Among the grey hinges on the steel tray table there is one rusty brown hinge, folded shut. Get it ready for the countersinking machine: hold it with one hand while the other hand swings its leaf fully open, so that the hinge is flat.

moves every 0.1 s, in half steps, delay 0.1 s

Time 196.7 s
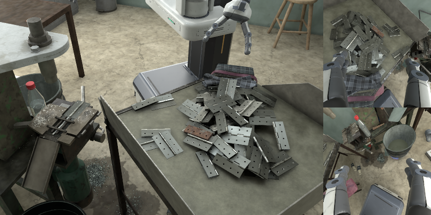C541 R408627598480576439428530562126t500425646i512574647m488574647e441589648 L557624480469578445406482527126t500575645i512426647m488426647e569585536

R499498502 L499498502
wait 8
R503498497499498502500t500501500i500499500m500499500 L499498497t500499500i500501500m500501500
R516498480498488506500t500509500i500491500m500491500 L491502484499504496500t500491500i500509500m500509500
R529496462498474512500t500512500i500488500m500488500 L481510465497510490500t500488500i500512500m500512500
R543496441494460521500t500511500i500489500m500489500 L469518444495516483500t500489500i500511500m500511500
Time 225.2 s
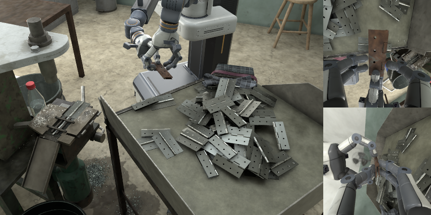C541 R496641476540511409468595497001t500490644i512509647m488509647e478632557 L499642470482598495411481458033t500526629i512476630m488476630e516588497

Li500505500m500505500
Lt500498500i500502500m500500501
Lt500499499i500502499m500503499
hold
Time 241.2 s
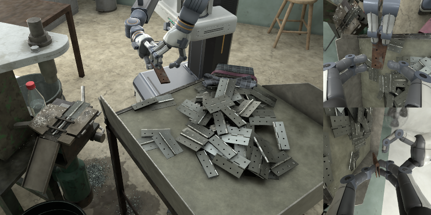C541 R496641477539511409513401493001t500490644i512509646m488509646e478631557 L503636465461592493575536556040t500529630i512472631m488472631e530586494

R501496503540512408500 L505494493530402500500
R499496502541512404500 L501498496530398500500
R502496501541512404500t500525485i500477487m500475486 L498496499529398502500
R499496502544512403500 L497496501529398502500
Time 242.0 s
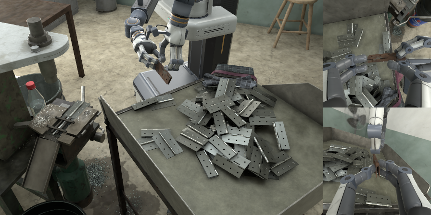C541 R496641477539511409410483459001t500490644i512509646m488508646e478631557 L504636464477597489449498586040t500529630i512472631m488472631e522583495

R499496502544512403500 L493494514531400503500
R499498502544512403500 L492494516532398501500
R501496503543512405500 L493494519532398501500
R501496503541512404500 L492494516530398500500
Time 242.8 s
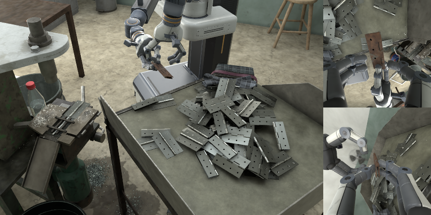C541 R496641477539511409466594497001t500490644i512509646m488508646e478631557 L500637470482598503408484465040t500529630i512472631m488472631e517583492

R501496503 L499498502
hold
hold
hold
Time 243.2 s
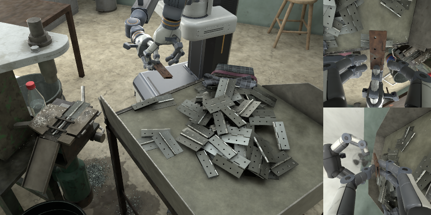C541 R496641477539512409471596500001t500490644i512509646m488508646e478631557 L500638470481598505410485459040t500529630i512472631m488472631e517584491

R499496502
Rt500525486
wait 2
L499504504490496498500
L496512505482494496500
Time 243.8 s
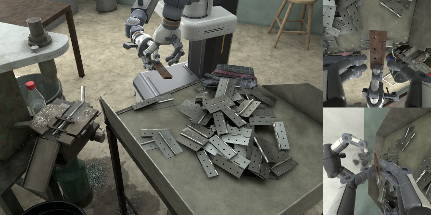C541 R496641477539512409471596500002t500490644i512509646m488508646e478631557 L500638470481598504410485459040t500529630i512472631m488472631e517584493

L494516504484496496500
L497514503492498499500
L497510501496498499500
L497506501
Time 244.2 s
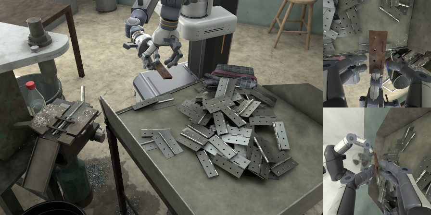C541 R496641477539512409471596500002t500490644i512509646m488508646e478631557 L499641470483598495411482458040t500529630i512472631m488472631e516587498

hold
hold
hold
Lt500494500i500505500m500505500
hold
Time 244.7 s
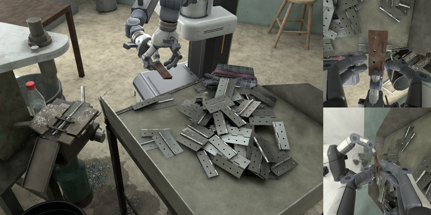C541 R496641477539512409471596500002t500490644i512509646m488508646e478631557 L499642470484598494411483458039t500528630i512473631m488473631e515587498

Li500505500m500505500
Lt500497500i500505500m500505500
Li500505500m500502500
Lt500501500i500502500m500499500
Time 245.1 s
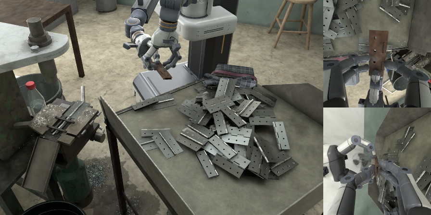C541 R496641477539512409471596500002t500490644i512508646m488508646e478631557 L499642470484598494411483458029t500524630i512478631m488477631e515587498

Rt500525486i500477487m500474485 Lt500496497i500505498m500505498
Lt500488493i500511494m500511495
Lt500483490i500515492m500516493
Lm500515493
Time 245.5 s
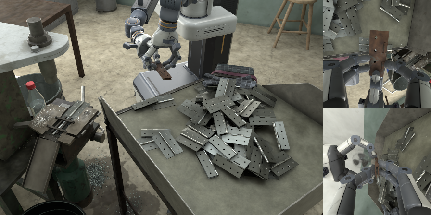C541 R496641477539512409471596500002t500490644i512508646m488508646e478631557 L499642470484598494411483458028t500524630i512478631m488478630e515587498

Lt500481489i500517491m500517492
hold
Lm500517493
hold
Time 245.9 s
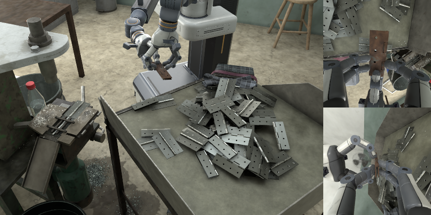C541 R496641477539512409471596500001t500490644i512508646m488508646e478631557 L499642470484598494411483458028t500524630i512479631m488478630e516587498

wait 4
L499496502498500499500
L499496502496498499500
L499496502496498499500
L499494502496498499500
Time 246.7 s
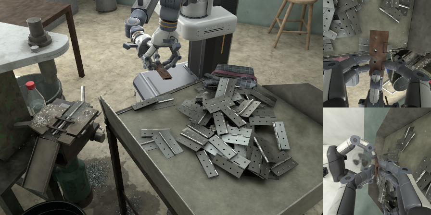C541 R496641477539512409471596500001t500490644i512508646m488508646e478631557 L499642470484598492411482458028t500524630i512479631m488478630e515587499

L499494502494498498500
hold
L499496502496500499500
hold
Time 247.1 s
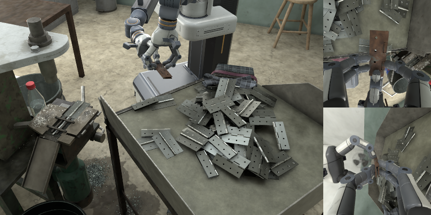C541 R496641477539512409471596500001t500490644i512508646m488508646e478631557 L499642470485598490411482458028t500524630i512479631m488478630e515587500

hold
Rt500513494i500488494m500486493
Rt500500501i500499500m500499500
Rt500498500i500501500m500501500
Rt500497500i500502500m500502500
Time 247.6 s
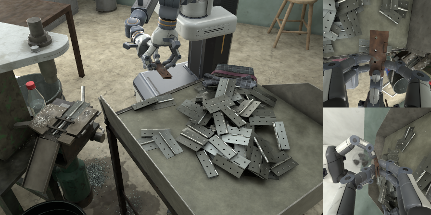C541 R496641477539511409471596500005t500488645i512510647m488510647e478631557 L499642470485598490411482458028t500524630i512479631m488478630e515587500

Rt500497499i500503499m500503499
L501496503
Rt500499500i500502500m500502500
Ri500501500
Rt500499500i500502500m500503500
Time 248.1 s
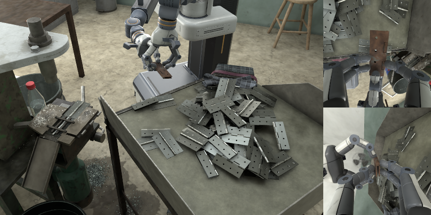C541 R496641477539512409471596500011t500485645i512513646m488513646e478631557 L499642470485598489411482458028t500524631i512479631m488479630e515587501

Rt500498500i500502500m500503500
Rt500498501i500502501
hold
R499496504
R497496508
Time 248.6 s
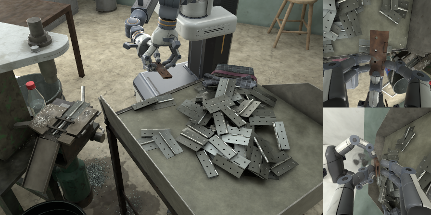C541 R496641477539512409471596500015t500483645i512516647m488516646e478631557 L499642470485598489411482458028t500524631i512479631m488479630e515587501

R495496515
R491494524
R488496534496498499500 Lt500480487i500516492m500516493
R490502539491498495500
